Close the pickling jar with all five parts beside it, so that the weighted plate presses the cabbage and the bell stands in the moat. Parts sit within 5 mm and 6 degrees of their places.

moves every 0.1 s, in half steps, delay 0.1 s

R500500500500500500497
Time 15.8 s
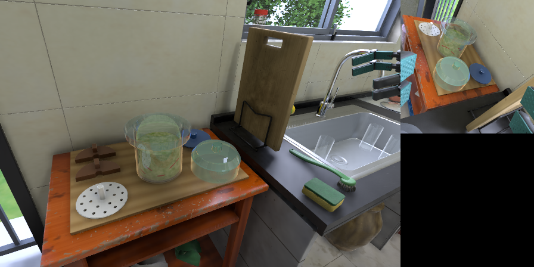C529 R601528380412543521514481597112e566426330

R493500493498494498500
R485500481497486493493
R468500464497470485500
R452504442494450477496e436504470
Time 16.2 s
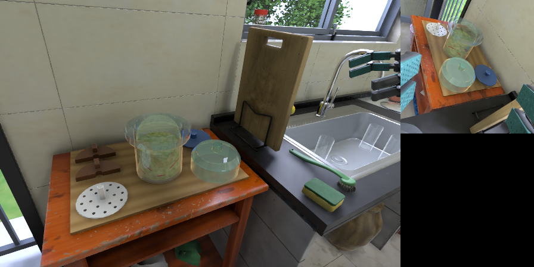C529 R598528378412546514506482598105e565426329

R440508428497428475500e426506462
R436512419500412476496e428506450
R441518422505404483500e441502444
R446522427508400491497e457498445
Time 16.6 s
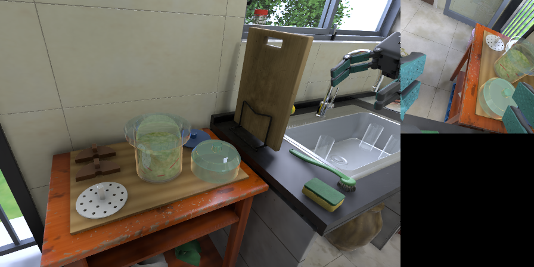C529 R584531361431562463443486581098e548427318

R453526436508398501500e472496452
R461528446508400510496e486494457
R466532453507400518500e498492465
R470534462504404523496e511490476
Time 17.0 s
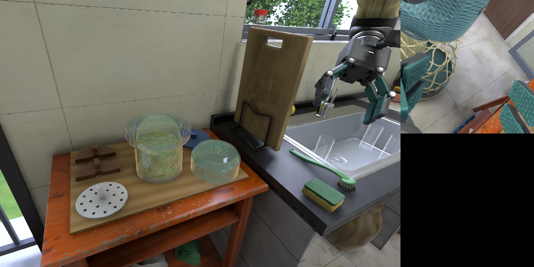C529 R575538348471564429404478519091e544426309

R473538469501404529500e519490487
R476540475496406534496e525490497
R475540479489408537500e529492509
R475542483485410538497e531494520
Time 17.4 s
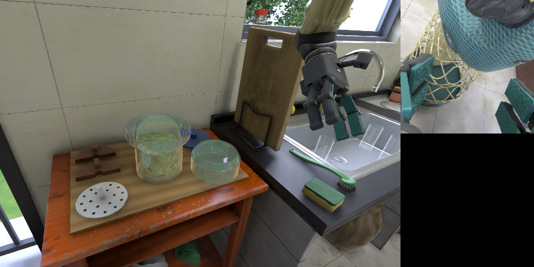C529 R569546343513560421423455454083e548424308

R474544487481412539500e533496532
R473544491476414540496e532500545
R469544494470416541500e529506554
R464546495466416540496e523512561
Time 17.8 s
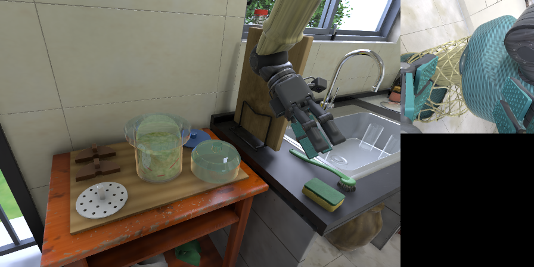C529 R563556341547555431482429432077e554424317

R460546499462418538500e516518568
R455546500461420537497e511524571
R447548502459420537500e503528572
R438548503457418537496e497534571
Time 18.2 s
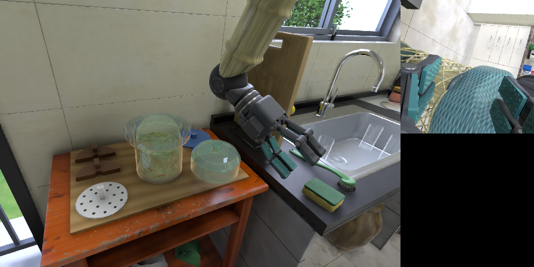C529 R553566341569554452540416463070e556430333

R428546503457418535500e490536565
R418546501457416533497e481538560
R408544501459416533500e475536548
R396544503463416534496
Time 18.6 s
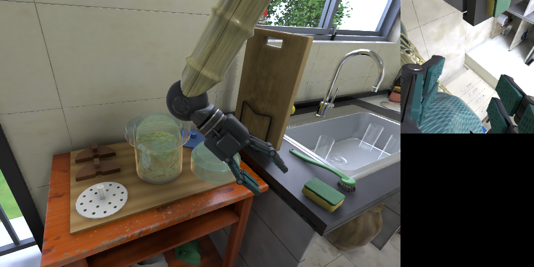C529 R535576342577562482564427524063e552438345

R386540503471416533500
R380536502479418535496
R376532501489422537500
R373528503497428538497
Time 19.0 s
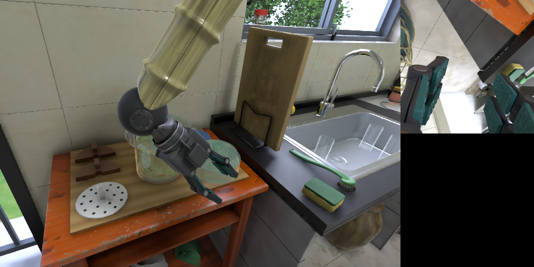C529 R509584343560579515548450572055e545443348

R369524504503434541500
R367520504508442544500
R369514506511450549500
R368510510512456555500
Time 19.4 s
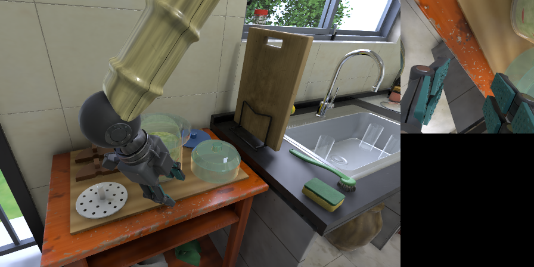C529 R484588344527589537527456586052e539442344

R375508514511466559500e482484454
R387506516509476561500
R403504519501488559500e482492466
R418502524492498555500e503512527
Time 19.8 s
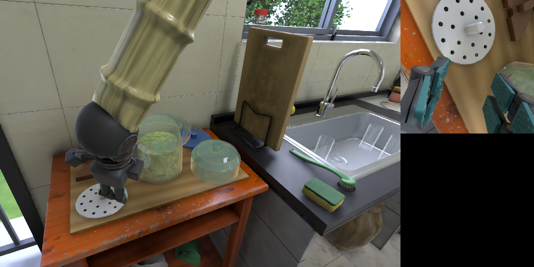C529 R454590347475586544526462589052e533440333

R433502532482506552500e534540602
R451504544471512546500e556556636
R467502545467516537500e558550616
R486500534473516525500e550536580
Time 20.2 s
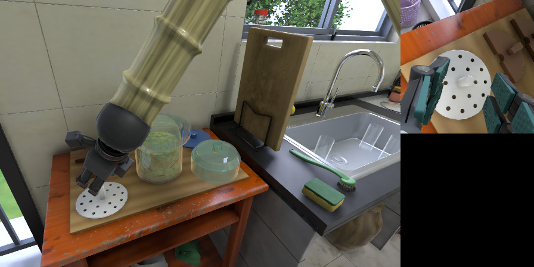C529 R443590354450580532540489591052e542449355

R496502522479514514500e537526554
Re521516530
hold
hold
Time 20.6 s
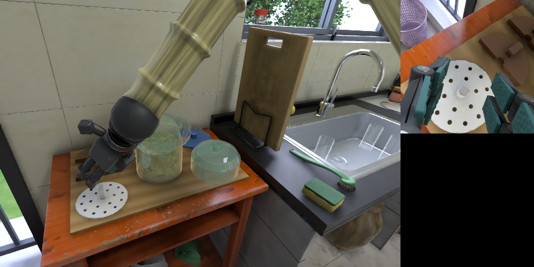C529 R442590357446580528546500589052e547452362

R500498500
hold
hold
hold
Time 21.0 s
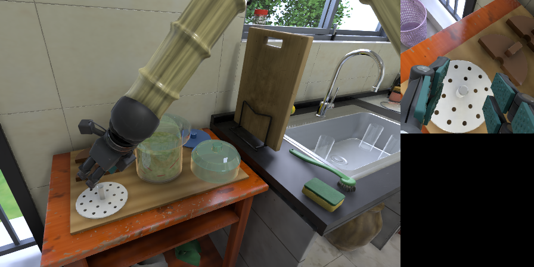C529 R442590357447580528546500589052e547452362

hold
R493516505
R488534510
R484550511
R486554508
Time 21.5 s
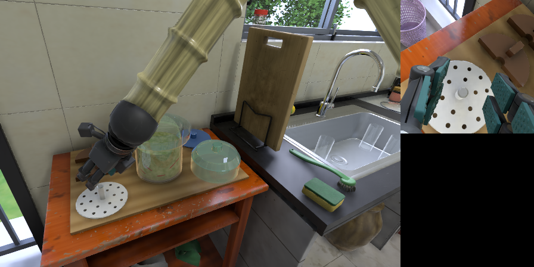C529 R440595359447580528546500589052e543458366

R491548504
R498540502
R500528500
R500516500
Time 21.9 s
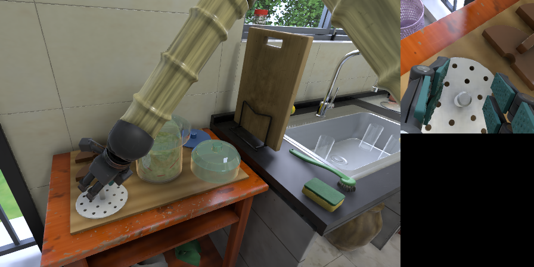C529 R439605360447580528546500589052e539466371

hold
R500502498
R500500498500500500460
R500500500500500500460
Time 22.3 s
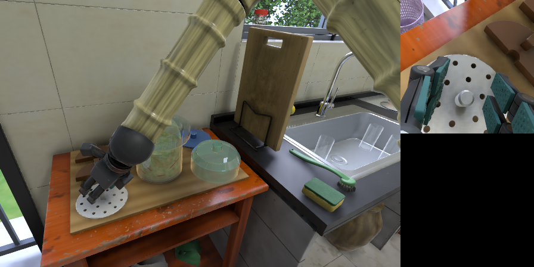C529 R439606360447580528546500589052e539467372

R500500500500500500460
R500500500500500500471
hold
hold
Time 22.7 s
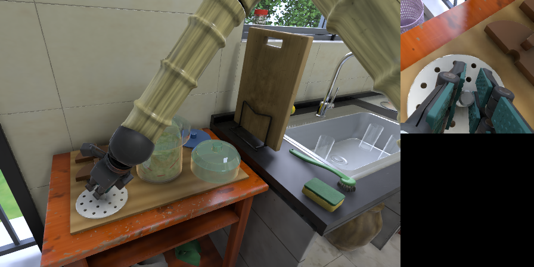C529 R439606360446580528546500589015e539467372

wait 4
R498500498
hold
hold
hold
R498480498
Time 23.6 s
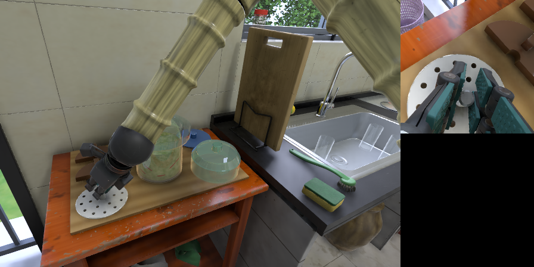C529 R439606360447580528546500589015e539467372

R497458495e515464476
R495426493500502500500e520434449
R492398490500504500500e521410418
R493378493500508498500e525390389
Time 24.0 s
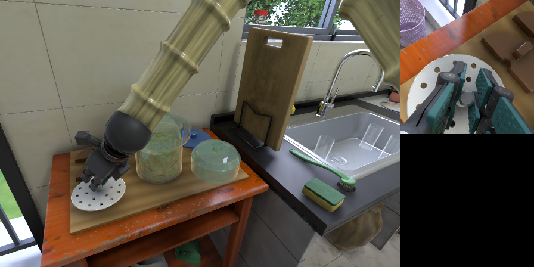C529 R438592359447580528547500588015e543454361

R496370497500512498500e528390369
R504372509500514498500e540402373
R515382519500514500500e556426409
R528400534500514500500e570454462
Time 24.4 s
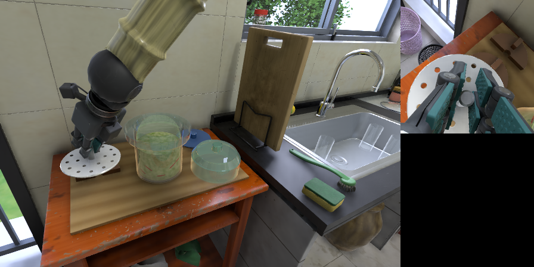C529 R439565360450580533555500583015e551434337

R540422548500514500500e581476503
R554450561500512500500e578490520
R566470573500512500500e575496524
R576488583502514500500e569500523
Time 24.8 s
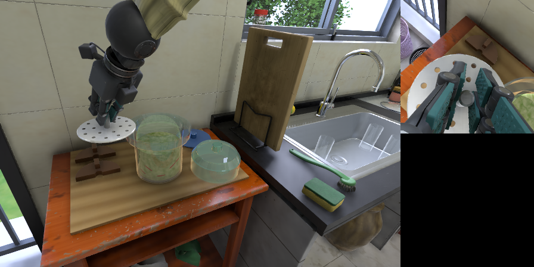C529 R448553370453580537562500579015e565430339

R583502591502516500500e562504526
R583514593502512500500e556508529
R576524583500508500500e547512529
R556530559e526512523
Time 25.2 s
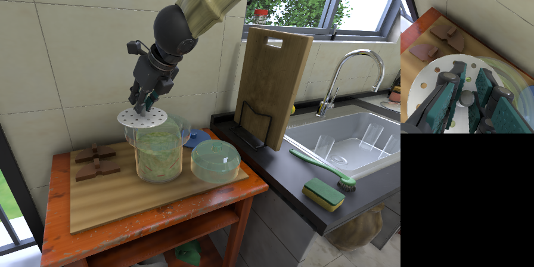C529 R468556391456580541569501572015e582432346

R532530534e507510518
R514518513502502498500e496506509
R504506503e496502501
hold
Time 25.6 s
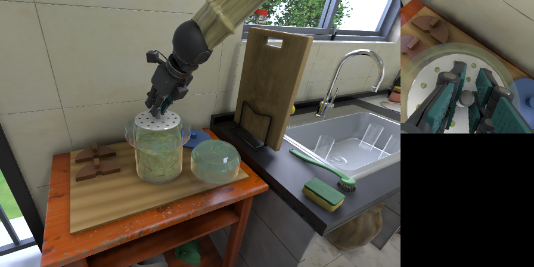C529 R473560396457580542570500571015e583433349

hold
R500510498
R500522498
R500534498
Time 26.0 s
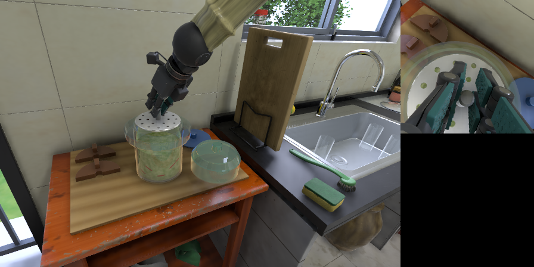C529 R473562396457580542570500571015e581434350

R500542498
R502548500
R502548500
R500546500
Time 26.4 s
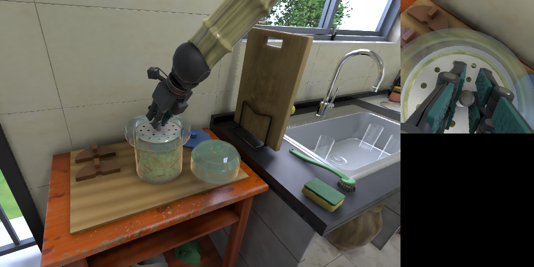C529 R473573396457580542570500571015e579440358

R500542498
R500530498
R500518498
hold
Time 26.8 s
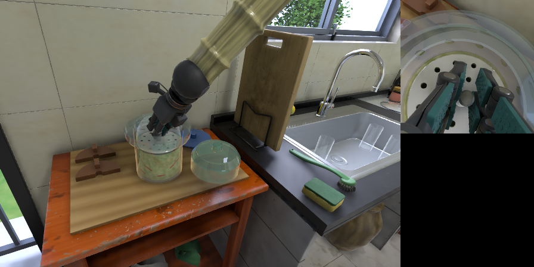C529 R473580396457580542570500571015e578445364

hold
hold
R500502498500500500519
hold
hold
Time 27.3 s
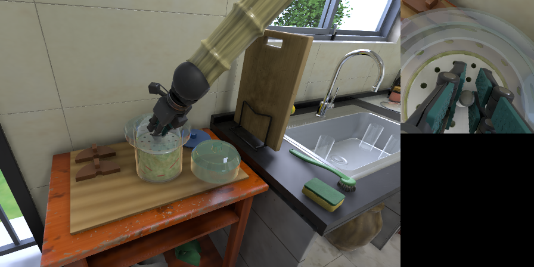C529 R473580396457580542570500571023e578446365

hold
R500496500e502500498
R500480500e505486485
R498460500e505468462
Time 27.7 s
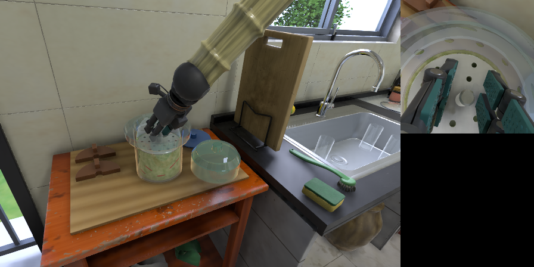C529 R473580396457580542570500571034e579445364

R498436500e503450438
R496424497e504446423
R483428495494504497500e504462446
R467444492491506494500e510492490
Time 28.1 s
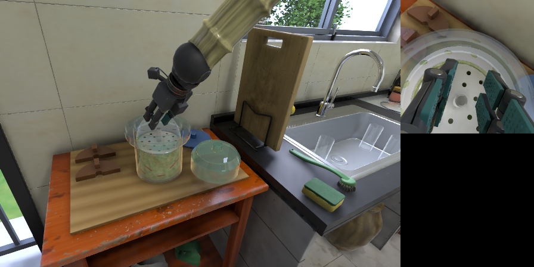C529 R473568396457580542570500571034e579436353

R446464486484510489500e508530546
R423482478473516483500e479562582
R406498470464522477503e433568577
R393516464461526470500e388568555
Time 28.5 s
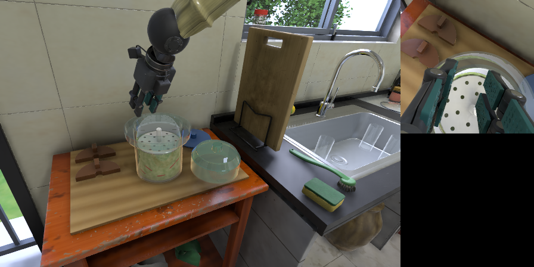C529 R459559392469590532577504564034e574445363

R391530462461526470504e363570538
R400548469466524473500e363574525
R416564482475520479503
R432584494486512487500
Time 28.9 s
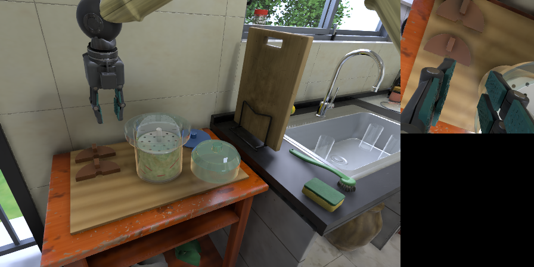C529 R437567386494599510588501547041e546460369

R445596502
R463604512
R479600516
R489578516
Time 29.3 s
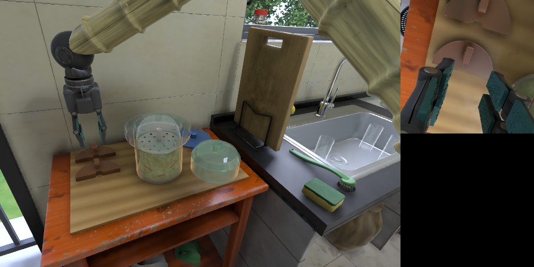C529 R426588387498600505590499544042e530474372

R496550511502500502503
R501522504
hold
R502498500
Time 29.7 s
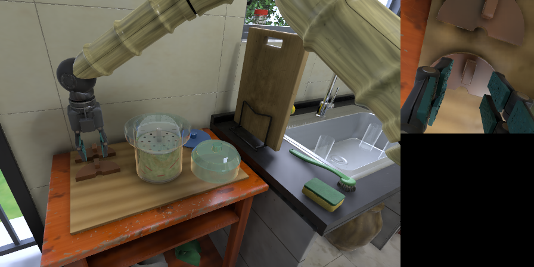C529 R425597389497600505590500544045e528477373

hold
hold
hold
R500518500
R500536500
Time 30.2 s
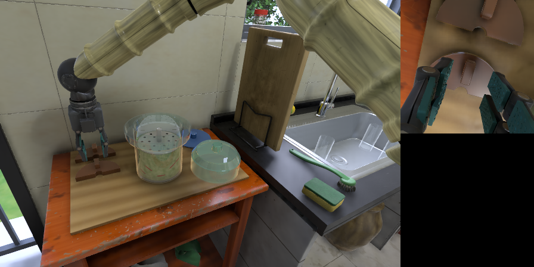C529 R425597389497600506590500544045e528478373

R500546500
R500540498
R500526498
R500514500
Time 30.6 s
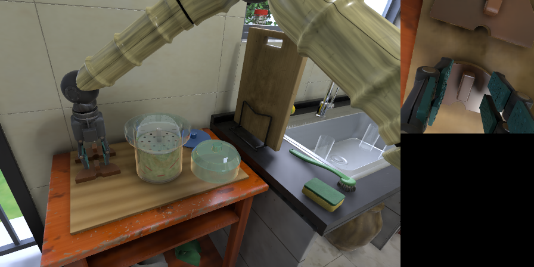C529 R425606389497600506590500544045e525481374

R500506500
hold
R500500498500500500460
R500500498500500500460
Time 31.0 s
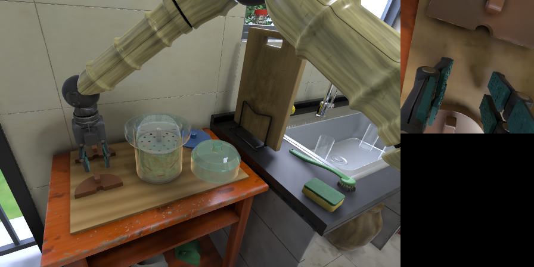C529 R425607389497600506590500544045e525482374

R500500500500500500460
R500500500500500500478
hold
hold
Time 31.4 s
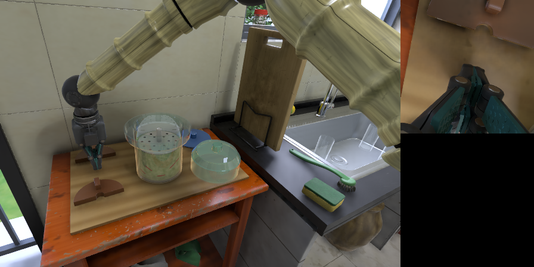C529 R425607389497600506590500544000e525482374

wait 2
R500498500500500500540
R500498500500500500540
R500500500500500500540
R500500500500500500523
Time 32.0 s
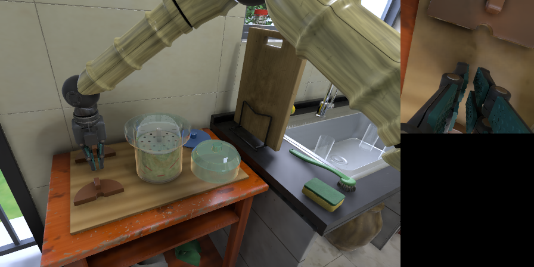C529 R425607389497600506590500544034e525482374

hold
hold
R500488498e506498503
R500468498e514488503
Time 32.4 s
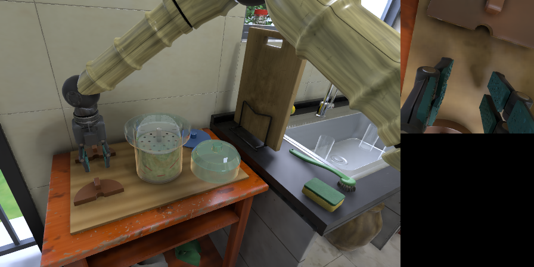C529 R425607389497600506590500544044e525482375

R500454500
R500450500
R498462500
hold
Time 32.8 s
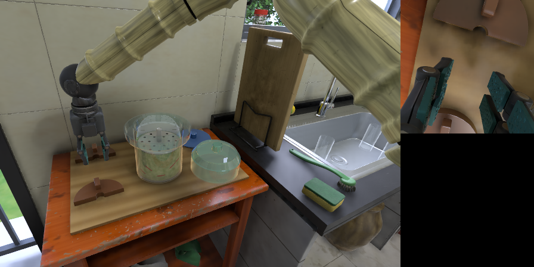C529 R425598389497600506590500544044e529477374

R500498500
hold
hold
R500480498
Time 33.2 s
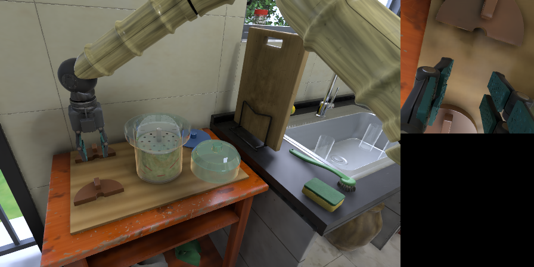C529 R425597389497600506590500544044e529477374

R501466494
R511468474500498500500
R522488447500496500500
R533508423500496500500
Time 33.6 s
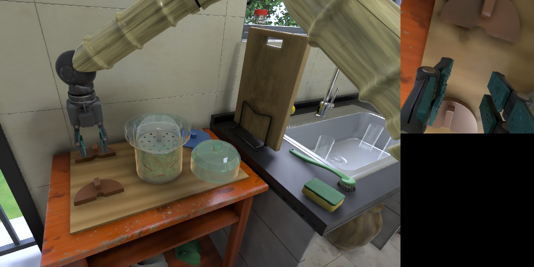C529 R427592385497600506589500545044e531472372

R537520411500496498500
R532522425
R522520447498498500500
R511512474
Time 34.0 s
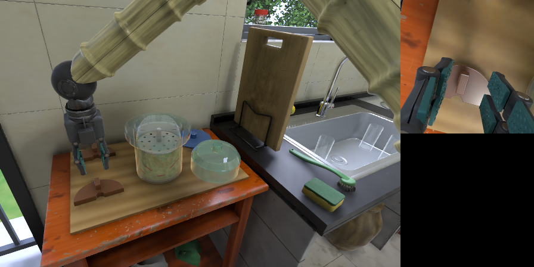C529 R434596369497600506588499547044e531466366

R503504492
R500498498500500500500
hold
R500502500
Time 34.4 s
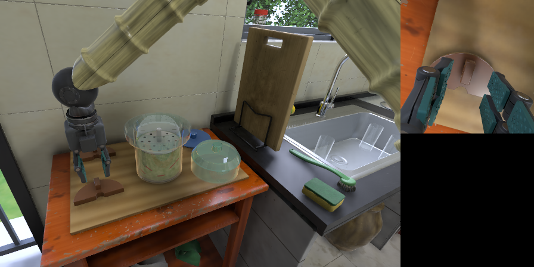C529 R435597366497600505588500547045e531466366

R500520500
R498536500500502500500e484520507
R498542500
R500540500
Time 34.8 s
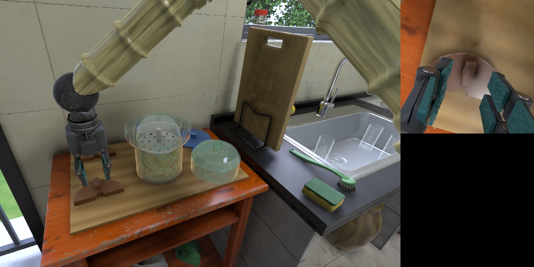C529 R434602366497600505588500547044e528469367

R502528500
R500516498
hold
hold
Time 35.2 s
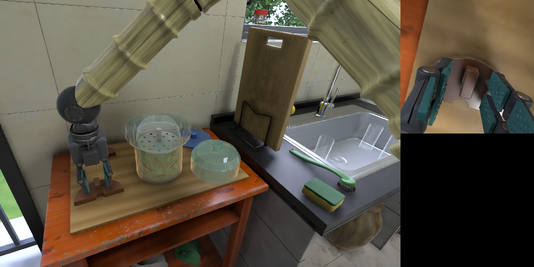C529 R434607366497600505588500547044e526471367

R500500500500500500460
R500500500500500500460
R500500500500500500460
R500500500500500500469
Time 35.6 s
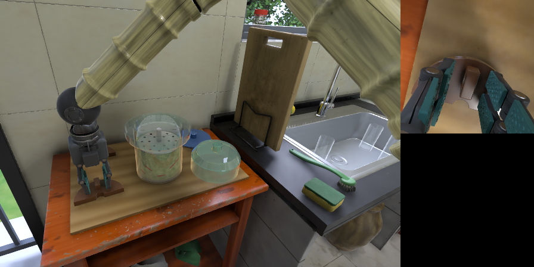C529 R434607366497600505588500547019e526471368

hold
hold
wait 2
R500480500
R500458500
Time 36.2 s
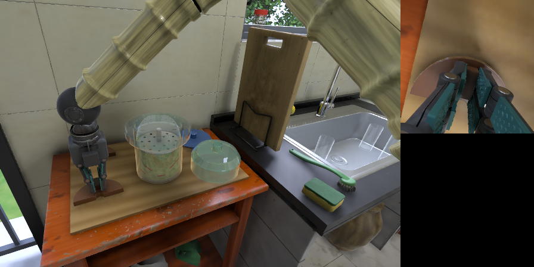C529 R434606367497600505588500547014e527471367

R500426500
R502402500
R503384505
R505374507500502500500
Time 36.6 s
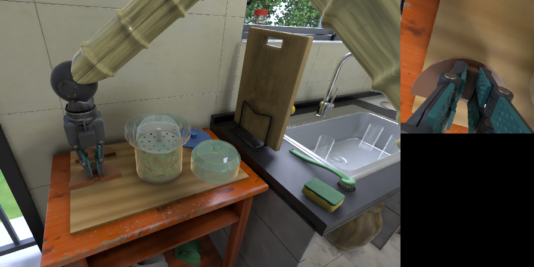C529 R435587367497600505588500547014e535462366

R510370512
R515374517e562462495
R524388527e563470501
R534404539500502498500e564476506
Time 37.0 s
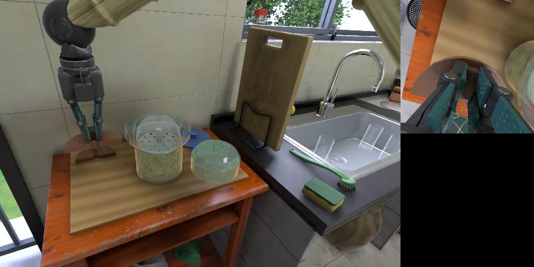C529 R439561371497600506589500546014e549453364

R549436552e566486514
R561468564500502500500
R575498579
R582516586
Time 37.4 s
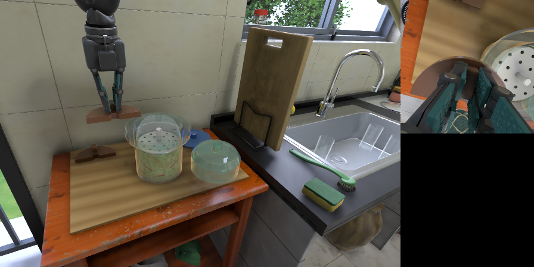C529 R452552384497600506589500545014e565452369

R580530582
R574536575500502498500
R557532557
R536522537
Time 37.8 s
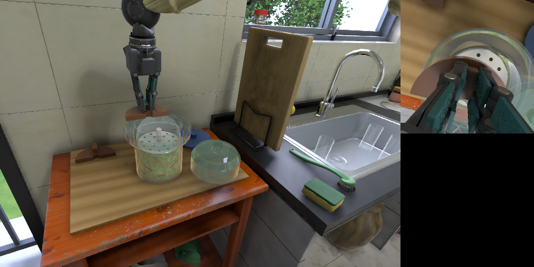C529 R468560400497600505590500544014e577456376

R517510517
hold
hold
hold
